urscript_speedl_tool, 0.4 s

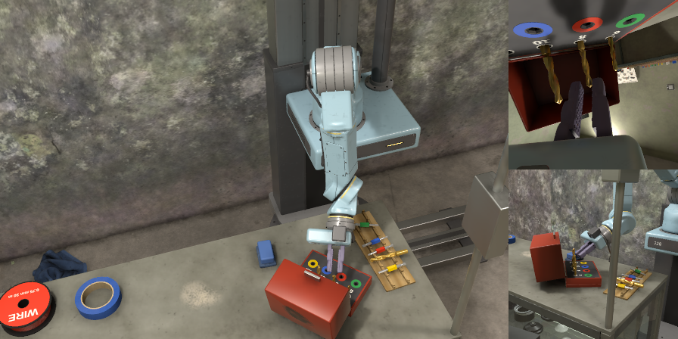R 120 1158 869, -14 55 -82, 98 -2 -18, 13. Camera 1250, -5 69 73, 100 7 0

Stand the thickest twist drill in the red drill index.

speedl(in_tool([0.008, 0.055, -0.090, 0.05, 0.76, 0.59]), a=5)
rq_move(211)
